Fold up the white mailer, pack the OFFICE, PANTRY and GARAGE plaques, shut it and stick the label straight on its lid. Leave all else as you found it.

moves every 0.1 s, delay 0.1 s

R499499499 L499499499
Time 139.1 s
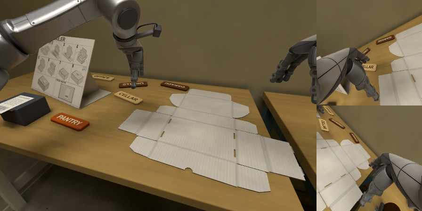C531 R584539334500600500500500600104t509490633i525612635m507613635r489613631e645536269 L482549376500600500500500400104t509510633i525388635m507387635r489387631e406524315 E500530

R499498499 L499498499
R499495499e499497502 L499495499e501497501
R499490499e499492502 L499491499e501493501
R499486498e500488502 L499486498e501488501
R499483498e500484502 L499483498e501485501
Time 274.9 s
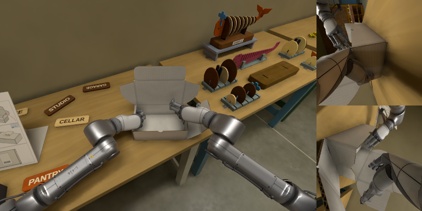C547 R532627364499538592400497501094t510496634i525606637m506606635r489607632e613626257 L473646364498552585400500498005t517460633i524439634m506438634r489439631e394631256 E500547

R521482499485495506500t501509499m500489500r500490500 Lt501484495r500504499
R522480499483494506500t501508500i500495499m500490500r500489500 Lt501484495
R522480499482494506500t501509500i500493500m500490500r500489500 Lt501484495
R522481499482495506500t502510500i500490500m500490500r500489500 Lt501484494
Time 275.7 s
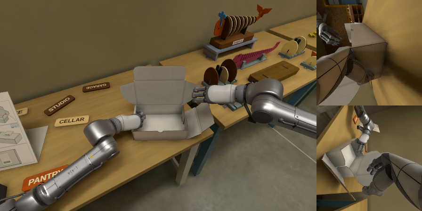C548 R549614362478574564403478492047t513519634i525584636m506581635r489582632e643579270 L473646364498552585400500498005t517460633i524439634m506438634r489439632e394631256 E500547

R523494503482495507500t500499500i500499500m500499500e502479507 Lt501484494
R522498504482495506500t500508499i500496499m500497499 Lt501484494r500504498
R521502505482494506500t500501500i500498500m500499500 Lt501484494m500503499
R521507506482494507500t500502500 Lt501484494
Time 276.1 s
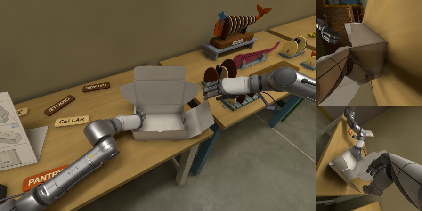C548 R558613363467585541406467493039t514523634i525579635m506578635r489579632e645568273 L473646364498552585400500498005t517460633i524439634m506438634r489439631e394630256 E500547

R521512507482495507500 Lt501484494r500503499
R521517508483495506500m500501500 Lt501484494
R520521508483495506500 Lt501484494
R515530507484495507500 Lt500484494
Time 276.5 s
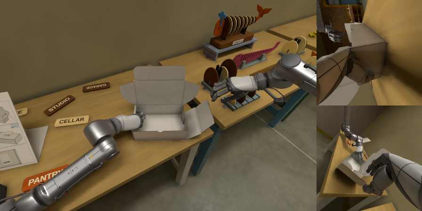C548 R567618365455588516411455495040t514523634i525579636m506579635r489579632e640574279 L473646364498552585400500498005t517460633i524439634m506438634r489439631e394630256 E500547

R507540506486495507500e473524525 Lt500484495
R495548503491497505500e474526520 Lt500484495
R485547500496499504500 Lt500484494
R481528498499500503500 Lt500484494
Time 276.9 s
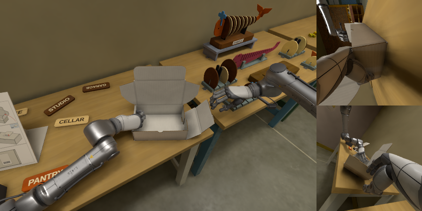C548 R568635366446584499416446499040t514523634i525579636m506579635r489579632e630584287 L473646364498552585400500498005t517460634i524439634m506438634r489439631e394630256 E500547

R481506498501501503500 Lt500484494
R478489498503502504500 Lt500484494
R474482498504503505500 Lt500484494
R471481498505504505500e504502493 Lt500484494
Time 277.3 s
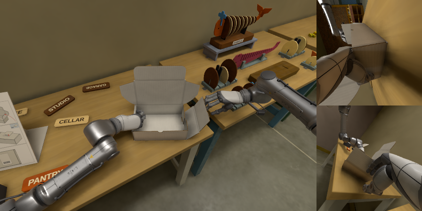C548 R559636365441581502419441499040t514523634i525579636m506579635r489579632e627590287 L473646364498552585400500498005t517460633i524439634m506438634r489439631e394630256 E500547

R472484498506504504500e503502495 Lt500484494
R481491498504503503500 Lt500484494
Lt500484494
Lt500484494
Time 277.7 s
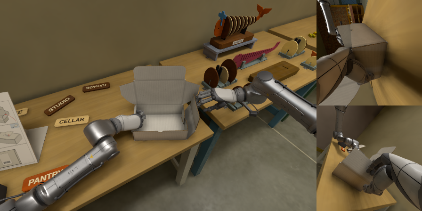C548 R550631365437577510422437499040t514523634i525579636m506579635r489579632e629591284 L473646364498552585400500498005t517460633i524439634m506438634r489439631e394630256 E500547

Lt500484494
R497498500 Lt500484494
R485496499502502501500 Lt500484494
R473495498504504503500 Lt500484494
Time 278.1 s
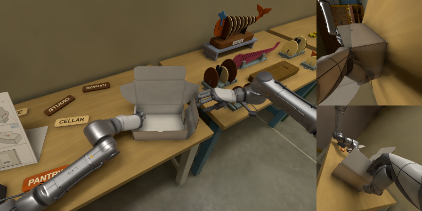C548 R549631365437577510423437499040t514523634i525579636m506579635r489579632e628591284 L473646364498552585400500498005t517460633i524439634m506438634r489439631e394630256 E500547

R467496497505504503500 Lt500484494
R468499497505504503500e495509499 Lt500484494
R475502498504503502500 Lt500484494
R484505499 Lt500484494
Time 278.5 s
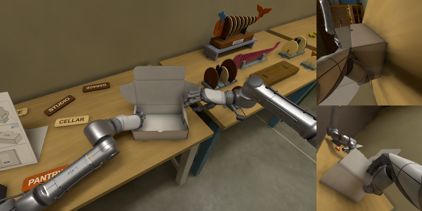C548 R536630365435573519425434499039t514523634i525578635m506579635r489579632e627595283 L473646364498552585400500498005t517460633i524439634m506438634r489439631e394630256 E500547

R489506499 Lt500484494
R490508499i501503500 Lt499484494
R491509499 Lt499484494
R491510499500500499500 Lt499484494
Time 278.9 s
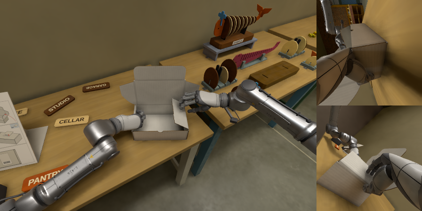C548 R532633365434573520426433499039t514523634i525577635m506579635r489579632e625597284 L473646364498552585400500498005t517460633i524439634m506438634r489439631e394630256 E500547

R491510499500500492500i500503501 Lt499484494
R492510500500500485500 Lt499484494
R493509500500500481500e505468520 Lt499484494
R493510499500500480500e503465522 Lt499484494
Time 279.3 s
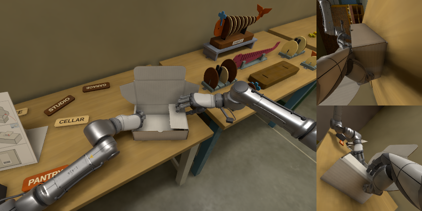C548 R529637365445581519417444499041t514523634i525581636m506579635r489579632e625595286 L473646364498552585400500498005t517460633i524439634m506438634r489439631e394630256 E500547

R493510499501500480500e500466522 Lt499484494
R493510499501500481500e496469522 Lt499484494i499507497
R494509500501500482500i500499500 Lt499484494
R495507500500500484500 Lt499484494
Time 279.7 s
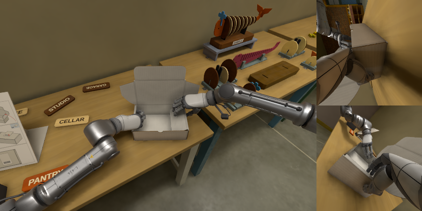C548 R528642365469593520405469498041t514522634i525581636m506579635r489579632e625581295 L473646364498552585400500498005t517460633i524439634m506438634r489439631e394631256 E500547

R496504499500500490500 Lt499484494
R498502499i501499500 Lt499484494
Ri501499500 L499505499t499485495
Rt500501500 Lt499485495
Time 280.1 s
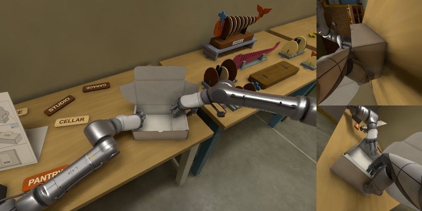C548 R528644365481596520402481498041t514522634i525580636m506579635r489579632e623575300 L473646364498552585400500498005t517460633i523439634m506438634r489439631e394631256 E500547

Ri500498499 Lt499484494
Lt499484494
R499501499502501498500i500499500m500497500r500496500 Lt499484494
R499503499505501495500t500501500i500501500m500493500r500492500 Lt499484494
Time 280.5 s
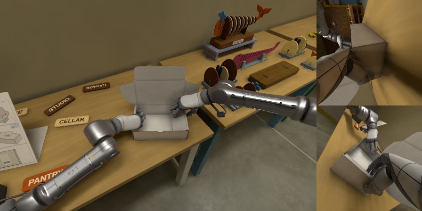C548 R528644365481596521402481499041t514522634i525579635m506579635r489579632e623575300 L473646364498552585400500498005t517460633i523439634m506438634r489439631e394631256 E500547

R500503499508501494500m500491500r500490500 Lt499484494
R501503498511502495500t500507499i499497500m500499500r500498500 Lt498484494
R502503497513502496500t501508499m500501499 Lt498485494
R502503497514501496500t501509499i500495500m500500499 Lt498485494
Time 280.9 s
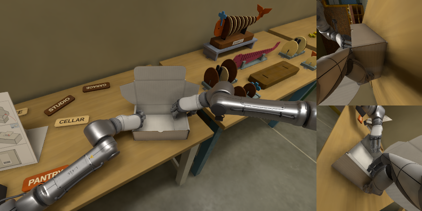C548 R528645365489594533401489499036t514524634i525578635m506575636r489571632e624575299 L473646364498552585400500498005t517460633i523439634m506438634r489439631e394631256 E500547

R502502498514501496500t500508499i500495499m500498499r500499500 Lt498484495
R502502499514501497500t500507499i500493499m500497500 Lt498484495
R502501499513501498500t500508499i499492499m500497500r500498500 Lt498484495
R502501500511501498500t500509498i499492499m500497500r500498500 Lt498484494
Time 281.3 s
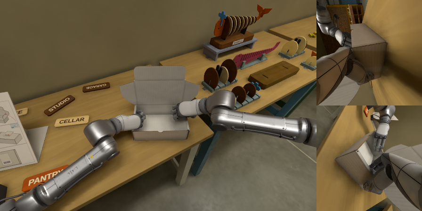C548 R529645365494586551400494499029t515529634i525576635m506573635r489571632e626584292 L473646364498552585400500498005t517460634i523439634m506438634r489439631e394631256 E500547

R502502500510501498500t500510498i499491499m500497500r500498500 Lt498484494
R502502500510500498500t500510497i499491498m500497499r500497500 Lt498484494
R501501499509500498500t499510497i499491497m500496499 Lt498484494
R501501500508500499500t499510497i499491497r500498500 Lt498484494
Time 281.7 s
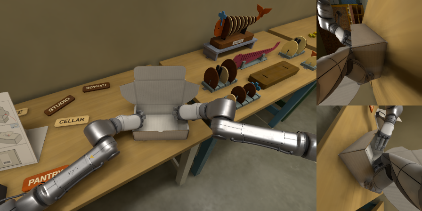C548 R530646365497578563400498499019t516534633i525571635m506569634r489568632e626593286 L473646364498552585400500498005t517460634i523439634m506438634r489439631e394631256 E500547

R500501500508500499500t499510497i499492498m500497499 Lt498484494
R501501500508501498500t499511497i499492498 Lt498484494
R501501499507501498500t499512497i499491498m500497499r500499500 Lt498484494
R501501499506500499500t498513496i499489497m500496499 Lt498484494
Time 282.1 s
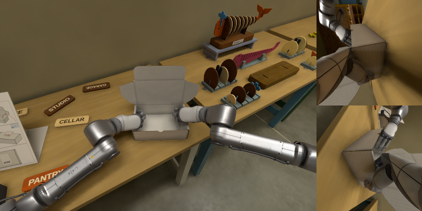C548 R531646366499571571400500499017t516536632i525570634m506567634r489567632e626599281 L473646364498552585400500497005t517460634i523439634m506438634r489439631e394631256 E500547

R502501500505500500500t498514496i499488497m500495499r500499500 Lt498484494
R502500500505500500500t498515495i499487496m500494498r500499500 Lt498484494
R502500499504500500500t498516495i498486496m500494498r500498500 Lt498484494
R501500500504500500500t498517494i498486496m500493497 Lt498485494
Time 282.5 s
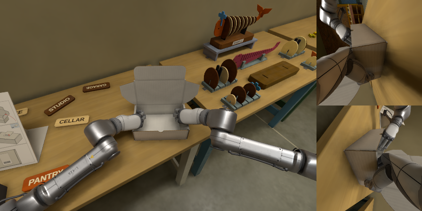C548 R531646366499565576400500499013t517538632i525568634m507566634r489566632e625603277 L473646364498552585400500497005t517460634i523439634m506438634r489439631e395631256 E500547

Rt498517493m499493497 Lt497485494
Rt498518493i499488496m499493497r500499500 Lt497484494
Rt497518493r500499500 Lt497484494
R499500499t497519493i499489497m500493498 Lt497484494i500506498
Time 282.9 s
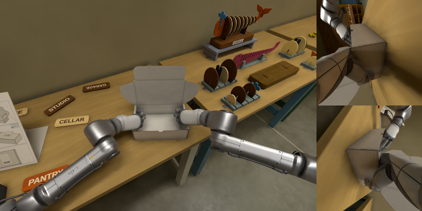C548 R532646366499563577400500499007t517540632i524564633m506564633r489564632e625605275 L473646364498552585400500497005t517460633i523439634m506438634r489439631e394631256 E500547

Rt497521491i498488496m500492497r500498500 Lt497484494
Rt497522491i498488496m500492497 Lt497484494
Rt497523490i498488496m500491497r500497499 Lt497484494
Rt497524490r500494497 Lt497484494
Rt497526489i499487495m499491496 Lt497484494
Rt497528487i499486494m499490495r500495498 Lt497484494
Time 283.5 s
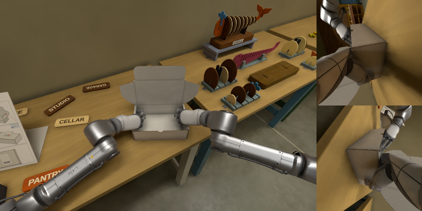C548 R532646366499563577400500499004t517541632i525561634m506561634r489562631e625605275 L473646364498552585400500498005t517460633i524439634m506438634r489439631e394631256 E500547

Rt497530486m499489495 Lt497484494
Rt497528488i497487495r500496499 Lt497484494m501504498
R499500500501500500500t495524490i498489496m500491496 Lt497484494
R499502500506500500500t494521491i498491496m500492496 Lt497484495i499507498
R499505499511500500500t494519492i499492497 Lt497484494m500503499
R500508498512501500500t493518493i499493498m500493497 Lt497484494
R500509498511501500500t492517494i499494498 Lt497484494
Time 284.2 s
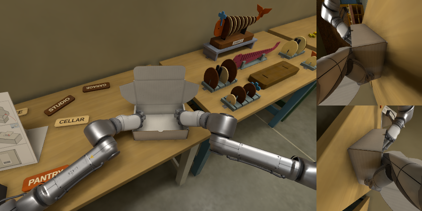C548 R531646366499557582400500498004t517540633i524560634m506561634r489561631e624610272 L473646364498552585400500497005t517460634i524439634m507439634r489439631e394631256 E500547

R500510499509500500500t493516494i499495498r500497499 Lt497484494
R501511499509500500500t502519493i499494497m500496498 Lt497484494
R501512499510500500500t502518494i499494498 Lt497484494
R501513499511500500500t501518494 Lt497484494
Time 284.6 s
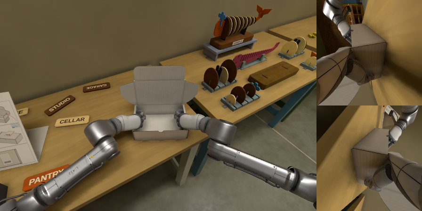C547 R531646366499550587400500499005t517539633i524560634m507561634r489561631e621616267 L473646364498552585400500497005t517460633i524439634m507438634r489439631e395631257 E500547

R501514499512499500500t501517494 Lt497484494
R501515499513499501500t501517494 Lt497484494
R501515500514499501500t501517494 Lt497484494
R501501501500500500500t501517494 L501501501500500500500t497484494i499507497
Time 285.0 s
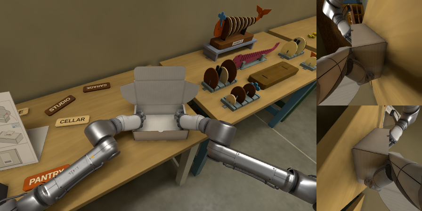C547 R532647366501549587400501500005t517540633i525560634m507561635r489561632e621616267 L473646365498552585400500497005t517460633i524439634m507438634r489439631e395631257 E500547

Rt501517494 Lt497485494
Rt501516494 Lt497484495i499508497m499505499
Rt501517494 Lt497483494m499504499
Rt501517494 Lt497483494
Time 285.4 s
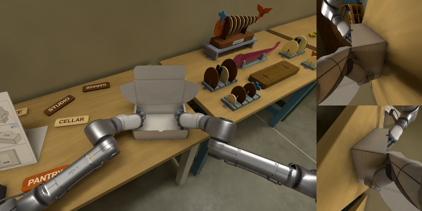C548 R532646365501553585400501500005t517540633i524561634m507561634r489561631e622613267 L473646364498552585400500497005t517460633i524439634m507439634r489439631e394631256 E500547

Rt501517494 Lt497484494
R499502500502499501500t501517494 Lt497485494i499507497
R500504500500498501500t501517494 Lt497485495i499506498
R500504500t501517494i499494498 Lt497485495
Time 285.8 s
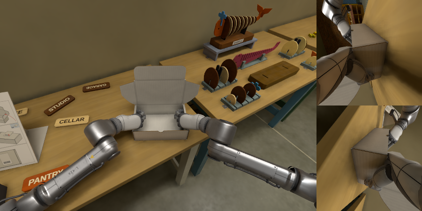C548 R532646365500551586400501500005t517540633i524560634m507561634r489561632e622615267 L473646364498552585400500497005t517460634i524439634m507439635r489439631e395631256 E500547

Rt501517494m499496499 Lt497484494i500507497m500504498
Rt502517494 Lt497484494
Rt502517494 Lt497485495i499506498
Rt501516494i499495498m500497498 Lt497484494
R500502501498499500500t501507498i500498499m500499499r500499500 Lt497484494i499507497
